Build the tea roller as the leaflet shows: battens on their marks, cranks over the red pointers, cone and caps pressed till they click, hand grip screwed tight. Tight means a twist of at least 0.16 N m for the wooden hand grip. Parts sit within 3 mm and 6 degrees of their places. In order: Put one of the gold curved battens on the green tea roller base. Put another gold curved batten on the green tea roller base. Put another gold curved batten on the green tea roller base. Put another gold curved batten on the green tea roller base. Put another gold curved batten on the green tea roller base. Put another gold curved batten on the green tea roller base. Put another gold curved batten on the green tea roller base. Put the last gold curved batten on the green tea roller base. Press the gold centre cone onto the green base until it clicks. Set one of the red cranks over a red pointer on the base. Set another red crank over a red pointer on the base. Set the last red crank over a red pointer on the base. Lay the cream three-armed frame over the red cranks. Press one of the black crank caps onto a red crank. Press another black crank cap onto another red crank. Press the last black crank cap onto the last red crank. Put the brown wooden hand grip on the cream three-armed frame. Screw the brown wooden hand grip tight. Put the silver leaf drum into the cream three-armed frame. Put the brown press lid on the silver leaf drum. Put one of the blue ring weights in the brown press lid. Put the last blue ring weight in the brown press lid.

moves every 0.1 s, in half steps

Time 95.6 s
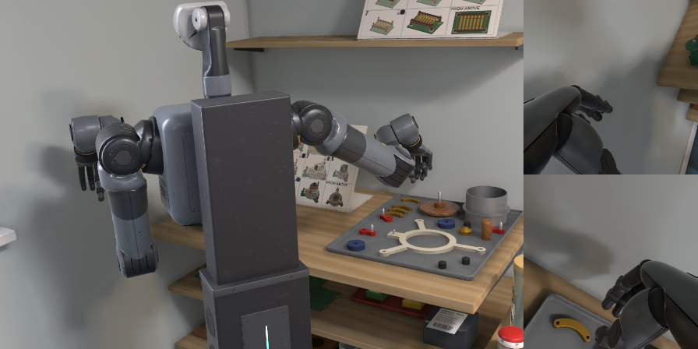C517 R621666742499600500569501573022t517527624i525566625m506566625r487540567e577622637 L378630656499600501534501406096t517513622i529394623m506393625r482393621e414654591

R504564503
R498542501
hold
R498504501
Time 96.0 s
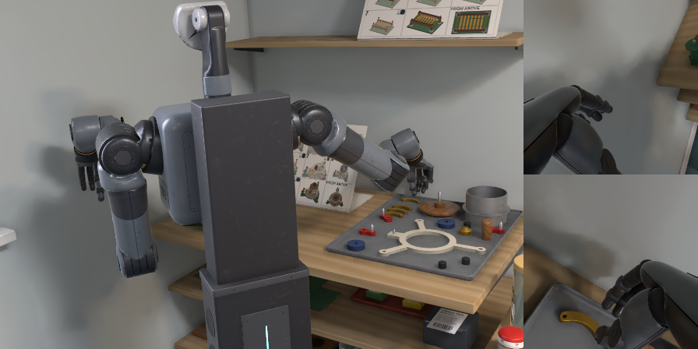C517 R621675742500600500569500572022t517527624i525566625m506566625r487540567e575625639 L378630656499600501534501406096t517513622i529394623m506393625r482393621e414654591

hold
hold
R488506504
R479514506
R480520506
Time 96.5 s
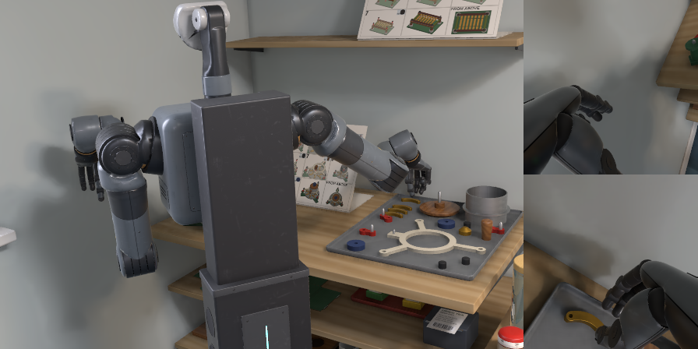C517 R619677743500600500569500573022t517527624i525566625m506566625r487540567e574626639 L378630656499600501534501406096t517513622i529394623m506393625r482393621e414654591

R484522504
R492520502
R498516501
R498510496
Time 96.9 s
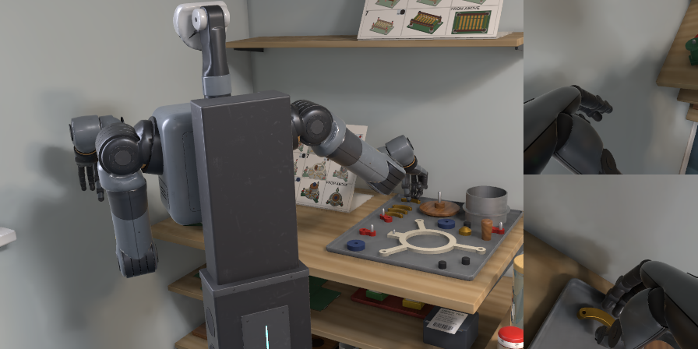C517 R617681744500600500569500573022t517527624i525566625m506566625r487540567e573627639 L378630656499600501534501406096t517513622i529394623m506393625r482393621e414654591

R495504494
R492500493
R492500493498500501500
R495500494
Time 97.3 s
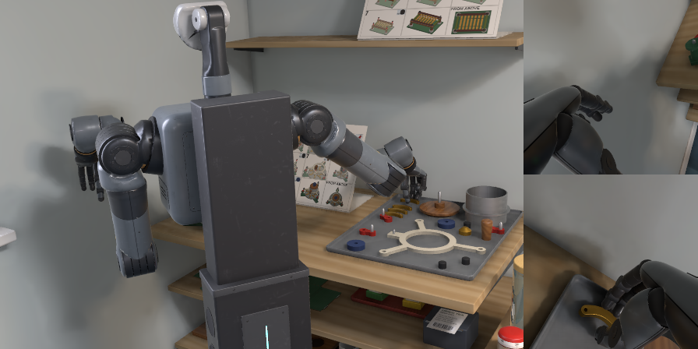C517 R616682742500600500569500573022t517527624i525566625m506566625r487540567e573628638 L378630656499600501534501406096t517513622i529394623m506393625r482393621e414654591

R495500494i500499499
R494500492
R495498494
R496490497
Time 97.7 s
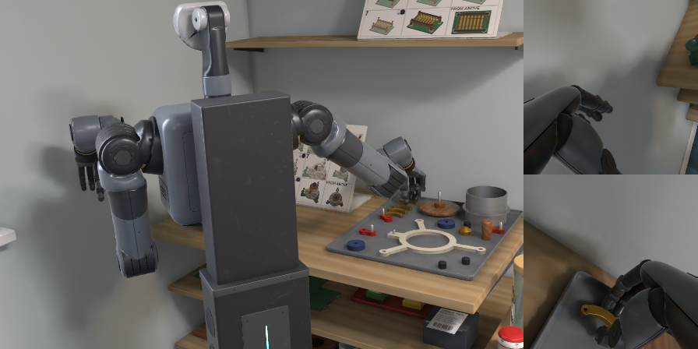C517 R615682741500600499569500573022t517527624i525566624m506566625r487540567e573628636 L378630656499600501534501406096t517513622i529394623m506393625r482393621e414654591

R503484501
R515476499
R525474496
R520484494
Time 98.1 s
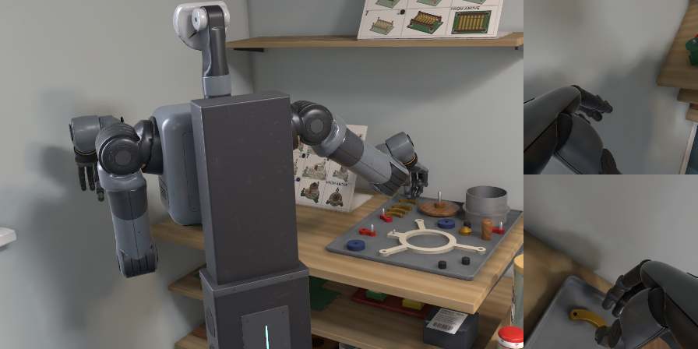C517 R617677741500600499569500573022t517527624i525566624m506566625r487540567e575627636 L378630656499600501534501406096t517513622i529394623m506393625r482393621e414654591

hold
hold
hold
R492496488500498500500
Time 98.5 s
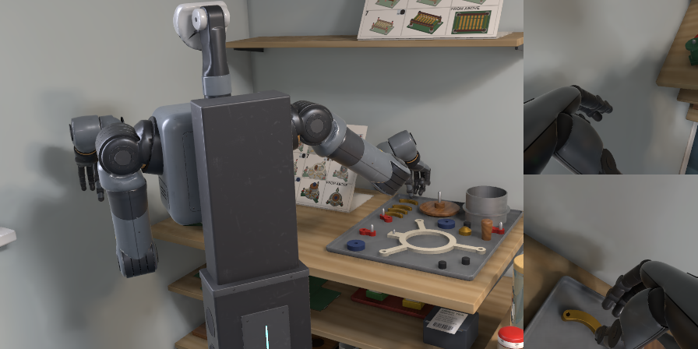C517 R619677740500600499569500573022t517527624i525566624m506566625r487540567e575626636 L378630656499600501534501406096t517513622i529394623m506393625r482393621e414654591

R483492475
R472494458500496500500
R467496449500494500500
R470502455501494502500
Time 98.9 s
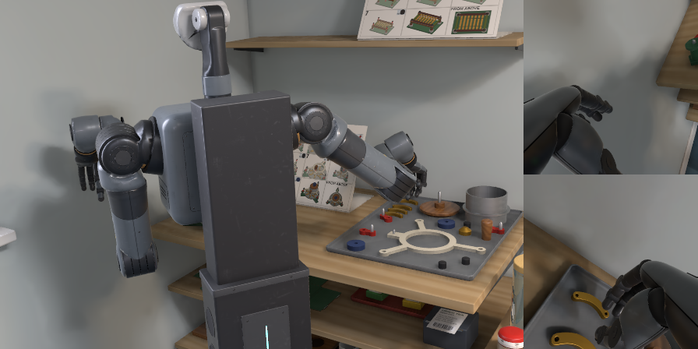C517 R613675732500600500567500575022t517527624i525566624m506566625r487540567e577629625 L378630656499600501534501406096t517513622i529394623m506393625r482393621e414654591

R476506467e506504459
R488506481
hold
hold
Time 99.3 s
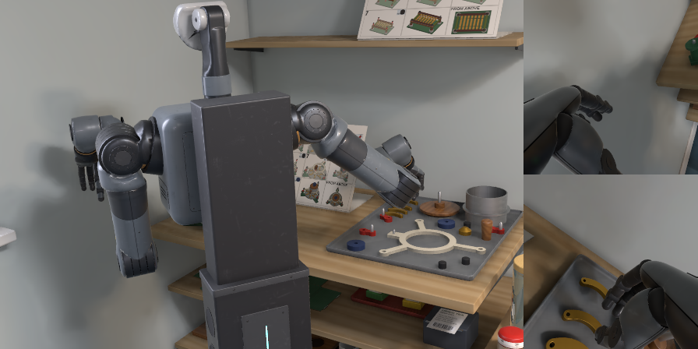C517 R610676728500600500566500576022t517527624i525566624m506566625r487540567e577629619 L378630656499600501534501406096t517513622i529394623m506393625r482393621e414654591

R493508508500504500500
R487518514499506498500
R488524511499504498500
R494528505500504500500
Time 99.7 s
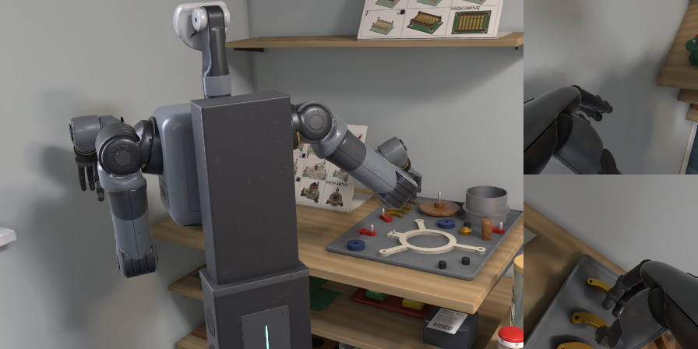C517 R608679730500600500568500574022t517527624i525566624m506566625r487540567e576631622 L378630656499600501534501406096t517513622i529394623m506393625r482393621e414654591

R496524502
R500518500
R500508500
hold
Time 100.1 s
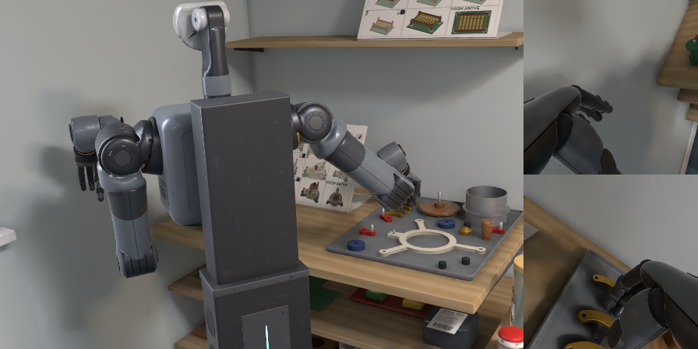C517 R608683730500600500568500573022t517527624i525566624m506566625r487540567e574632623 L378630656500600501534501406096t517513622i529394623m506393625r482393621e414654591

hold
hold
R502504499t500503500i500499501m500497500
Rt500505500i500497501m500494500
Rt500506500i500496500
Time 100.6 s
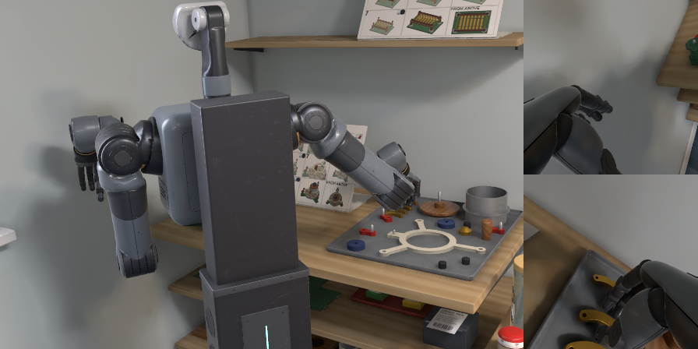C517 R608683730500600500568500573019t517528624i525564625m506562625r487540567e574632623 L378630656500600501534501406096t517513622i529394623m506393625r482393621e414654591

Rt500507500i499493500m500494500
Rt500508500i499493500m500494500
Rt500509499i499494500m500494500
Rt500511498i499493499m500500499
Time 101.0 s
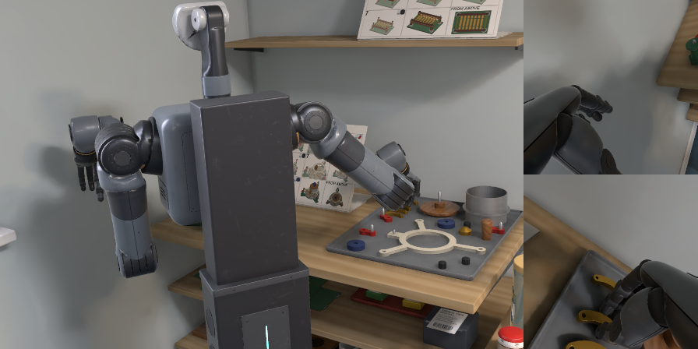C517 R608682730500600500568500573010t516531625i524557625m506556625r487540567e574632623 L378630656500600501534501406096t517513622i529394623m506393625r482393621e414654591

Rt500508498m500499499
Rt501511497i500497498m500496498r500500499
Rt502515496i500495498m500494498r500500497
Rt502518494i499494497m500494497
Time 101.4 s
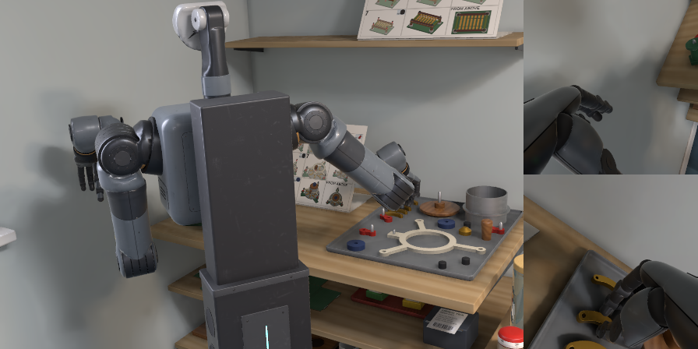C517 R608682730500600500568500573008t516532625i524556625m506555624r487540565e574632623 L378630656500600501534501406096t517513622i529394623m506393625r482393621e414654591

Rt502518495m500495498r500500497
Ri499493498r500500497
Rr500500497
R503504501m500494498r500500497
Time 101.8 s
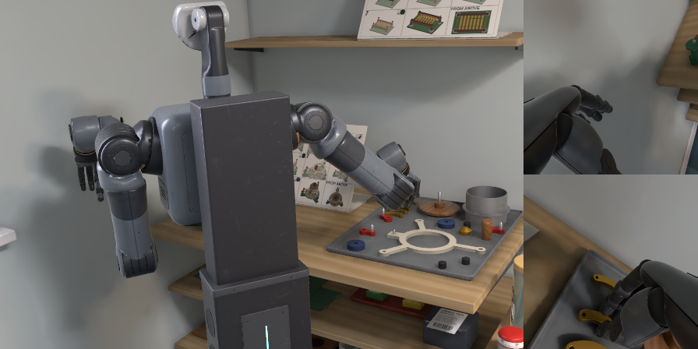C517 R608683730500600500568500573007t516533625i524556625m506556625r487541561e574632623 L378630656500600501534501406096t517513622i529394623m506393625r482393621e414654591

hold
R503502501r500501497
R499490498
R493476495
R475464486500498500500t502516495i499492497m500494497r500501498
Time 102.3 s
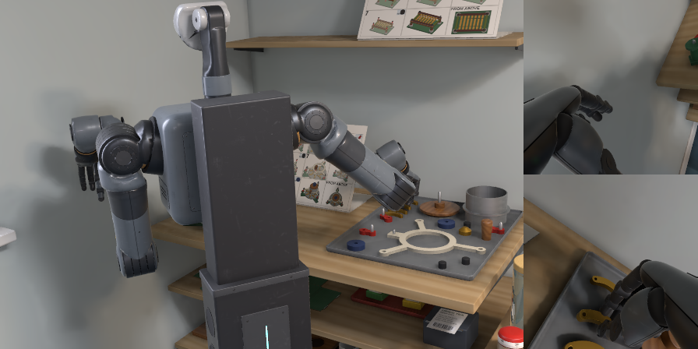C517 R607680729500600500569500573007t516533625i524556625m506556625r487541558e575632622 L378630656499600501534501406096t517513622i529394623m506393625r482393621e414654591

R451462475500496500500
R431466466500496500500
R416470462500494500500
R409474463498492501500e496504462
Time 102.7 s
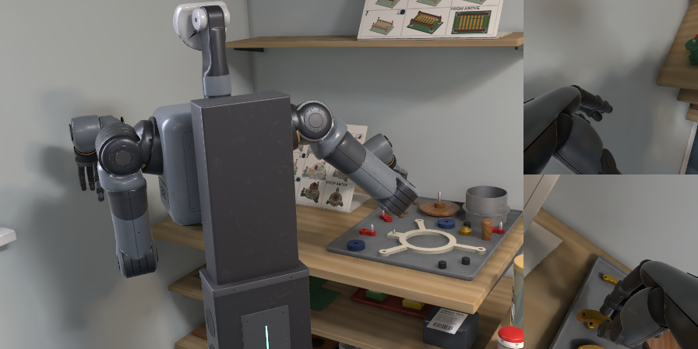C517 R593673723501600501566499575006t516533625i524556625m506556625r486542556e574634613 L378630656499600501534501406096t517513622i529394623m506393625r482393621e414654591

R405478463498492501500e497504468
R404480466498492501500e492508475
R403482469498492501500e488510481
R400484472498492501500e488510490
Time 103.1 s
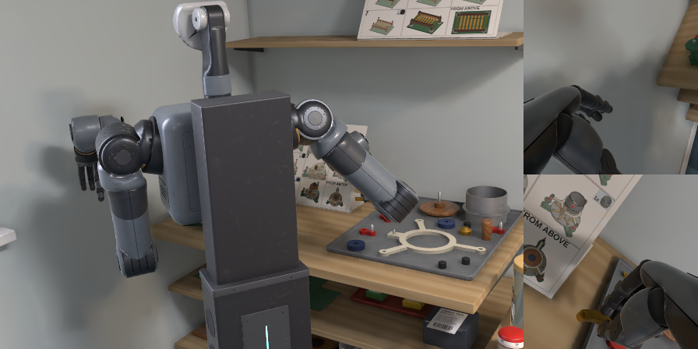C517 R573668716501600500562499579006t516533625i524556625m506556625r486542556e573635607 L378630656499600501534501406096t517513622i529394623m506393625r482393621e414653591

R400486475498490501500e487512497
R400486480498490501500e488514506
R400488484499492503500e486514516
R397490488499492503500e483516524
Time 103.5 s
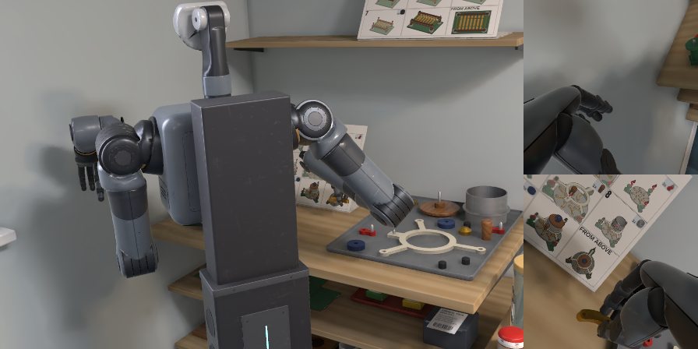C517 R551665711501600500556499583006t516533625i524556625m506556625r486542556e570638608 L378630656499600501534501406096t517513622i529394623m506393625r482393621e414654591

R398492489498492501500e480516531
R399492491498492501500e474518538
R399492496498492501500e471520544
R398496498500492500500e466520549
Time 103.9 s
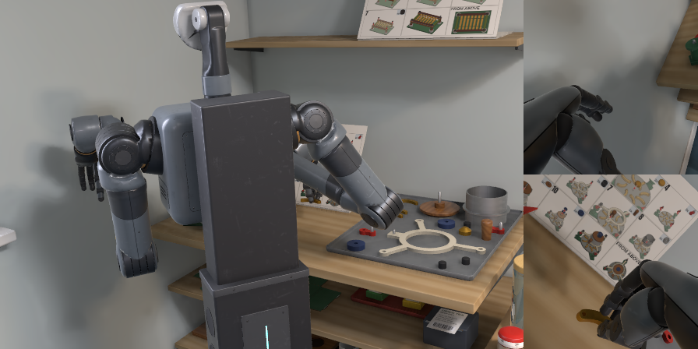C517 R528663709501600500551500586006t516533625i524556625m506556625r486542556e565642616 L378630656499600501534501406096t517513622i529394623m506393625r482393621e414654591

R399498500500492500500m500493496r500501500e462518549
R398498503498492501500e454520551
R399500505499492503500e450518552
R400504506499492503500
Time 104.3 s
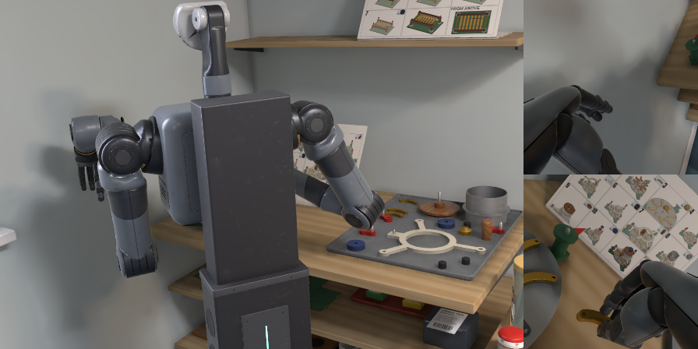C517 R506663710501600500546500589006t516533625i524556625m506556624r486543556e555646628 L378630656499600501534501406096t517513622i529394623m506393625r482393621e414654591

R403506507500492500500
R413510506500494500500
R427514506501496502500
R448518504501496502500
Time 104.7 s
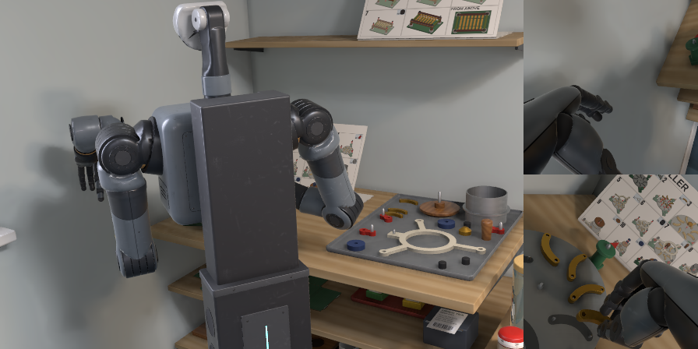C517 R486665712501600500542500591006t516533625i524556625m506556624r486543556e543648636 L378630656499600501534501406096t517513622i529394623m506393625r482393621e414654591

R470518502
R487512502
hold
hold
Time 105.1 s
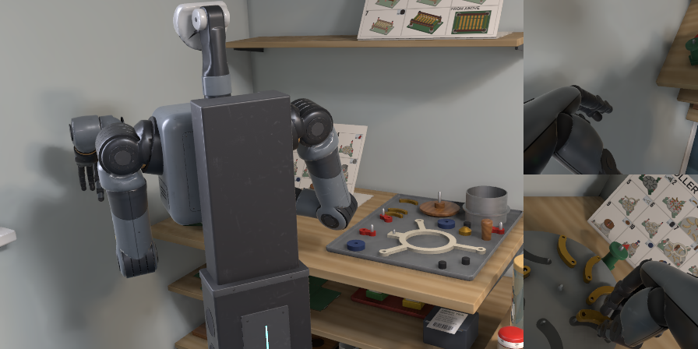C517 R482668712500600500541500591006t516533625i524556625m506556624r486543556e540649637 L378630656499600501534501406096t517513622i529394623m506393625r482393621e414654591

hold
R498502501500498500500
R496504502500496500500
R497506499
R500508500
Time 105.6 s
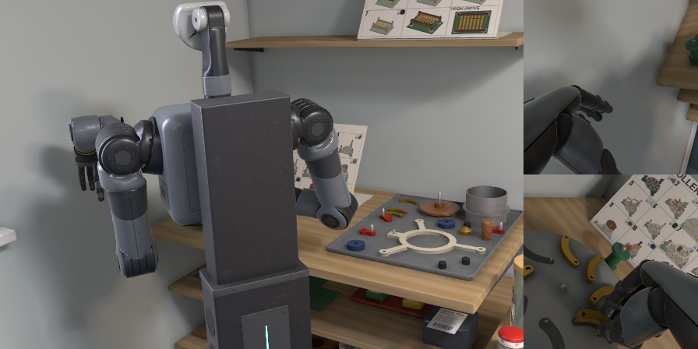C517 R482669712500600500540500592006t516533625i524556625m506556624r486543556e541649637 L378630656499600501534501406096t517513622i529394623m506393625r482393621e414654591

R501508502
R502504504
R502502499
R502502495
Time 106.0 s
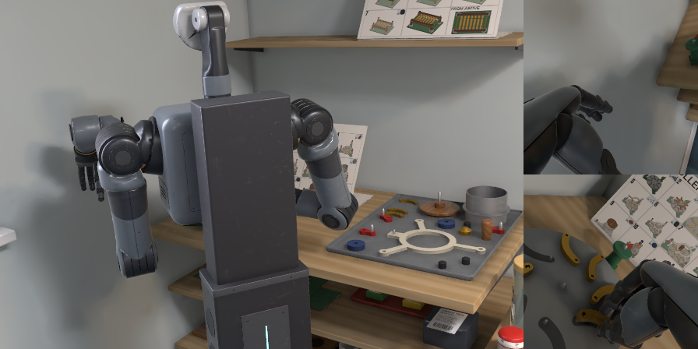C517 R482670713500600500540500592006t516533625i524556625m506556624r486543556e541649636 L378630656499600501534501406096t517513622i529394623m506393625r482393621e414654591

R499502494
R498502496
R497502499
R496502502
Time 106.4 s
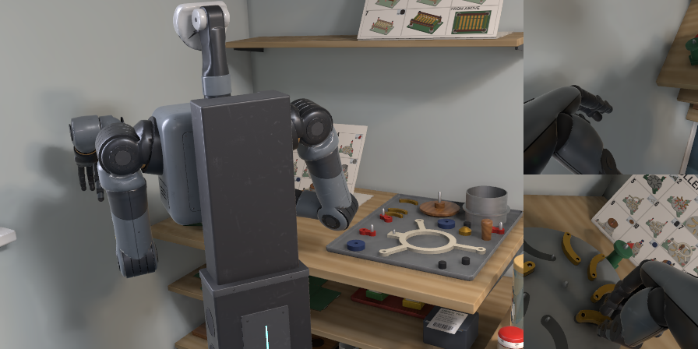C517 R481671712500600500540500592006t516534624i524556625m506556624r486543556e541649636 L378630656500600501534501406096t517513622i529394623m506393625r482393621e414654591

R498504501e503496505
R502504499t502514496
R502506499
R502508499
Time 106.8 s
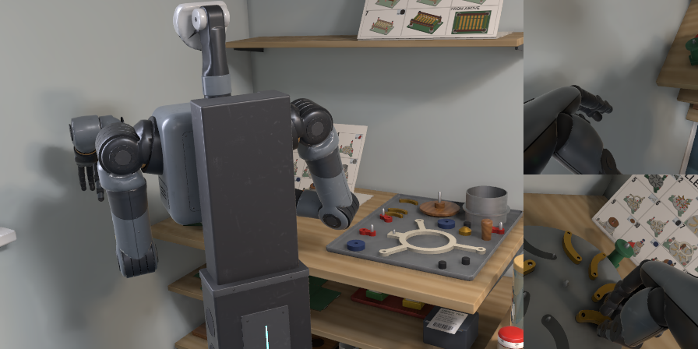C517 R482672712500600500540500592006t516533624i524556625m506556624r486543556e542648636 L378630656499600501534501406096t517513622i529394623m506393625r482393621e414654591

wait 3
Rt501508498i500496498m500496498
Rt500501500i500500501m500499500
Rt500499500i500501500m500501500
Rt500498500i500501500m500502500
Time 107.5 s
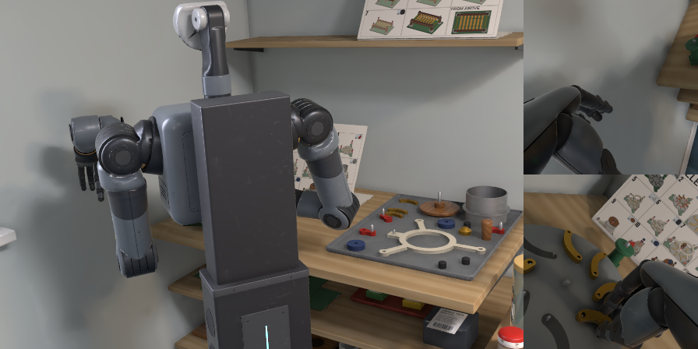C517 R482672712500600500540500592009t516532625i524558626m506557625r486543556e542648636 L378630656500600501534501406096t517513622i529394623m506393625r482393621e414654591

Ri500502499m500502499
Rt500497500i500503500m500503500
Rt500492499i501509499m500508500r500498504
Ri501507500r500497506
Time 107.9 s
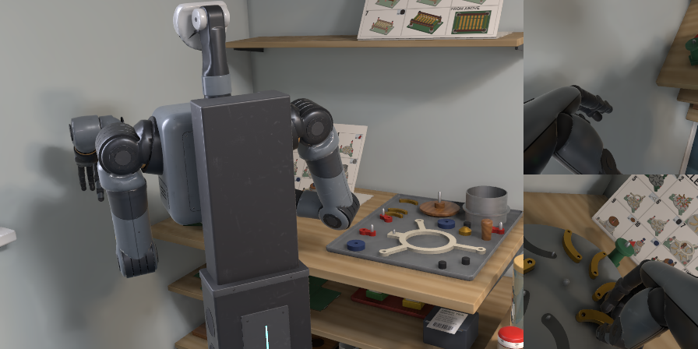C517 R482672712500600500540500592018t516528624i525563625m506563624r487542558e542648636 L378630656499600501534501406096t517513622i529394623m506393625r482393621e414654591

Rt501493499r500497507
Rt501497499i500501500r500499506
Rt501501500r500500504
Rt500503500
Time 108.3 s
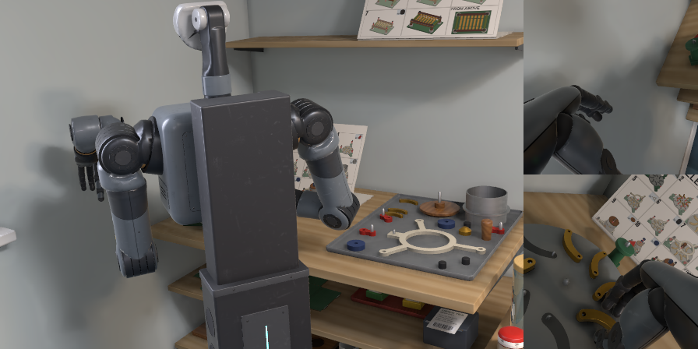C517 R482672712500600500540500592025t517525623i525566625m506566624r487540565e542648636 L378630656499600501534501406096t517513622i529394623m506393625r482393621e414654591

Rt500503500r500500501
Rr500500501
Rt500502500i500499500m500499500
Rt500506499i500497499m500497499r500500498e512490514
R499502498498500501500t500507499i500496499m500496499r500500497e535472538
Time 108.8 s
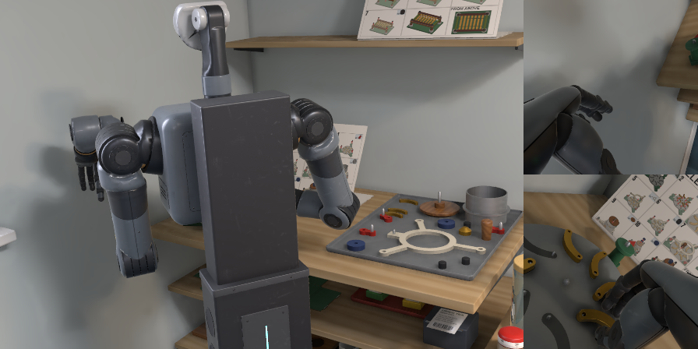C517 R482672712500600500540500592020t517528623i525565625m506565624r487540566e543648637 L378630656499600501534501406096t517513622i529394623m506393625r482393621e414653591

Rt500499500i500501500m500501500r500500501e548456554
Rt500497501r500500502e548448559
Rt500495501i500504501m500503501e543444557
R501502497e537440555
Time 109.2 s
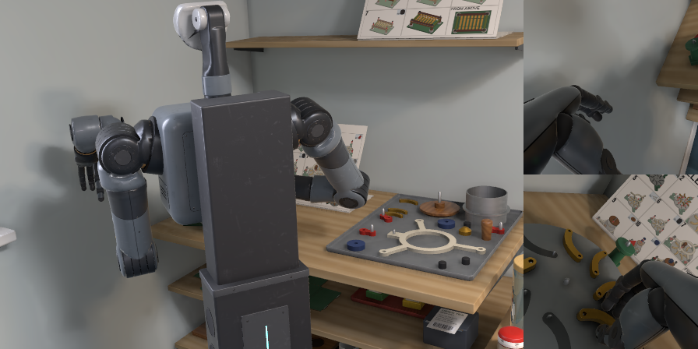C517 R481672712500600500540500592019t517529623i525565624m506566624r487540566e553637649 L378630656499600501534501406096t517513622i529394623m506393625r482393621e414654591

R501504497497500499500t499497501i500503501e531436556
Rt499497501e525434553
Re517446538
R502506499
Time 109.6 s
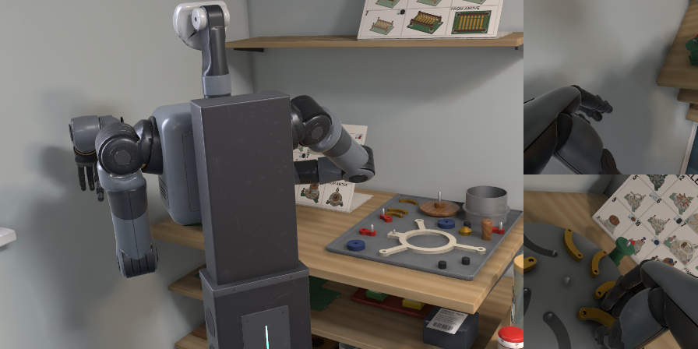C517 R481672712500600500540500592022t517527624i525566625m506566625r487540567e558623660 L378630656499600501534501406096t517513622i529394623m506393625r482393621e414653591

R502506499i500502500
hold
hold
R504490500
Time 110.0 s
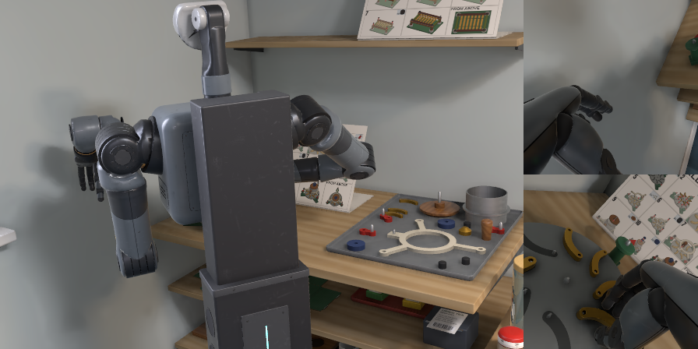C517 R482672712500600500540500592023t517527624i525567625m506566625r487540567e559623661 L378630656500600501534501406096t517513622i529394623m506393625r482393621e414653591

R509476500t499499500
R530468502500502500500t500501500i500499500
R558470504e548466484
R581476505500504500500e565452473
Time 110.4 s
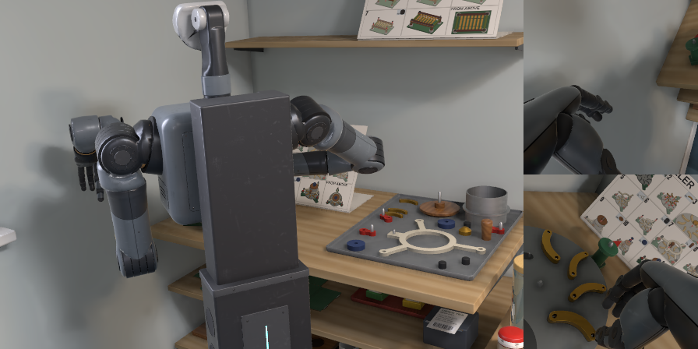C517 R491665713500600500541500591023t516527624i525566625m506566625r487540567e565619659 L378630656500600501534501406096t517513622i529394623m506393625r482393621e414653591

R598482506500506500500e570446462
R605490507500508500500e571436455
R605494507499508498500
R604496505499508498500
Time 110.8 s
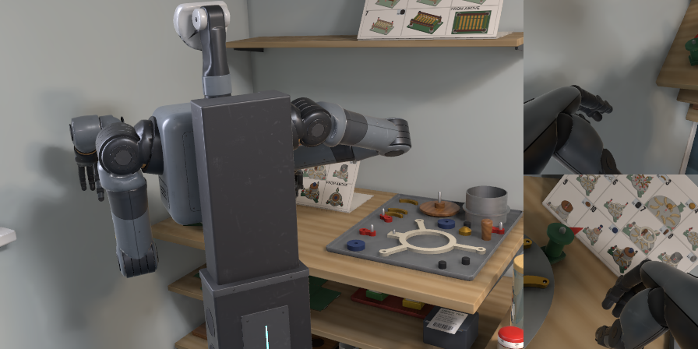C517 R514663714500600499546501589022t517527624i525566625m506566625r487540567e580605649 L378630656500600501534501406096t517513622i529394623m506393625r482393621e414654591

R606498504500508500500
R607502506500510500500
R607504508500510500500
R607504508499508498500e511384477
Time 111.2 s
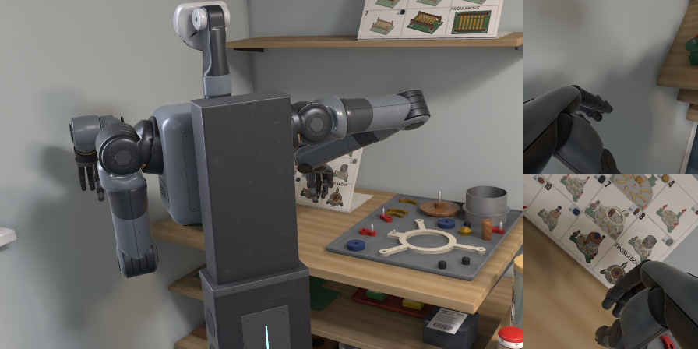C517 R538664716500600499552501586022t517527624i525566625m506566625r487540567e589585640 L378630656500600501534501406096t517513622i529394623m506393625r482393621e414654591

R607504506499508498500e488368495
R605506507500510500500
R604508505500510500500
R605508507500508500500
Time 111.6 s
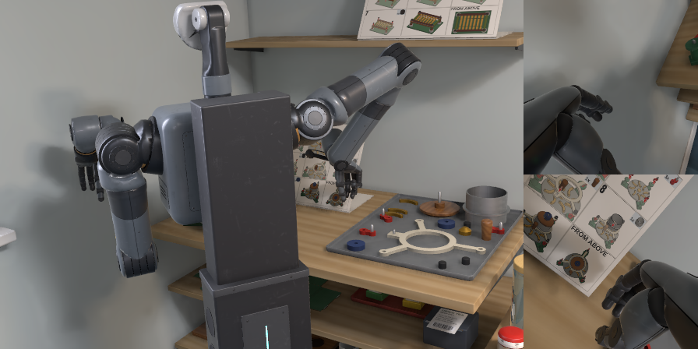C517 R561665718500600499557501582022t517527624i525566625m506566625r487540567e583556641 L378630656499600501534501406096t517513622i529394623m506393625r482393621e414653591

R607508508502508499500
R609512507502510499500
R607514506500508500500
R604518505500508500500
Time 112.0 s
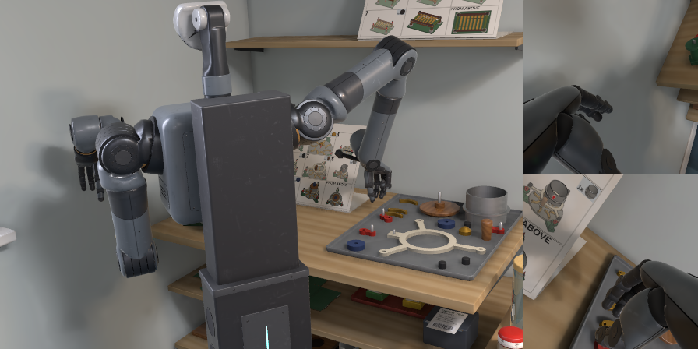C517 R584668719500600500562500579022t517527624i525566625m506566625r487540567e580552641 L378630656499600501534501406096t517513622i529394623m506393625r482393621e414653591

R600520507499508498500
R590524505499508498500
R576528504502506499500
R551528503
